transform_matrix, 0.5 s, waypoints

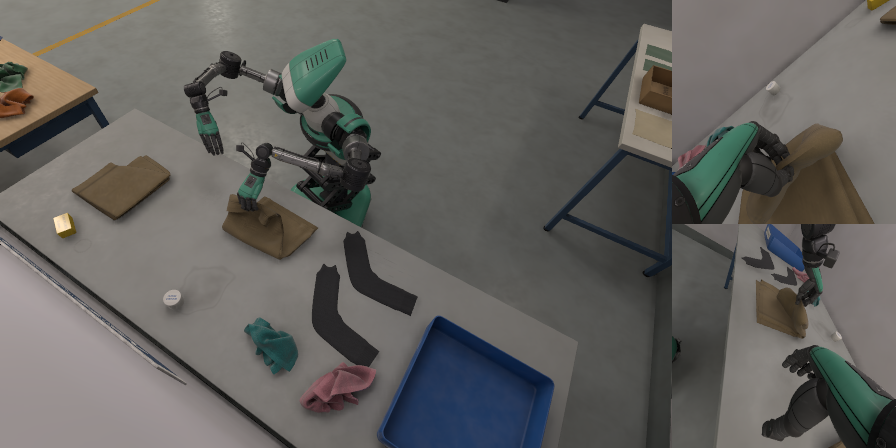R 561 -130 142, 1 0 -100, 27 96 1, 83, tips 15 -2 124, 21 96 125, 4 96 125, -13 97 122, -27 93 108. L 623 206 121, 2 0 -100, -95 -30 -2, 5, tips 16 -39 123, 21 -59 125, 4 -59 125, -12 -55 122, -27 -57 109. Base. Camera 943 991 1161, -40 -40 -82, -75 66 5
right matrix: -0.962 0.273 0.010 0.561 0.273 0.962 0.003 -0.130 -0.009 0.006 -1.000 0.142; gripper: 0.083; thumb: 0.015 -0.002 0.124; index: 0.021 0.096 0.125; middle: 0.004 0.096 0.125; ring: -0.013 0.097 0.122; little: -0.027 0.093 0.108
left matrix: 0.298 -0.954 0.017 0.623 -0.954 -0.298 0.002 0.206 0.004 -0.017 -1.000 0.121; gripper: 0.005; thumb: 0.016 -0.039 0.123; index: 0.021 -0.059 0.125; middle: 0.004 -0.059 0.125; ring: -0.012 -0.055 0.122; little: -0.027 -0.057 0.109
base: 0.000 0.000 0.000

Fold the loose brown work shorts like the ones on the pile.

right matrix: -0.962 0.273 0.009 0.562 0.273 0.962 0.003 -0.130 -0.008 0.005 -1.000 0.142; little: -0.027 0.097 0.106
left matrix: 0.298 -0.954 0.015 0.624 -0.954 -0.298 0.002 0.207 0.003 -0.015 -1.000 0.121; gripper: 0.000; thumb: 0.016 -0.047 0.120; index: 0.020 -0.052 0.123; middle: 0.004 -0.057 0.123
